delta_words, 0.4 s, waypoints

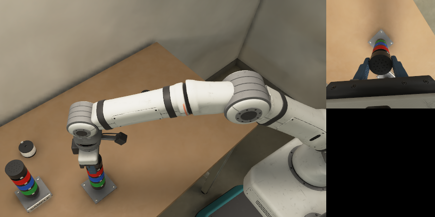R -133 812 389, 0 100 0, 8 0 -100, 49. Camera 1009, 7 80 59, 100 -9 0

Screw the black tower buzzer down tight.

R right 0 cw 50 close 5
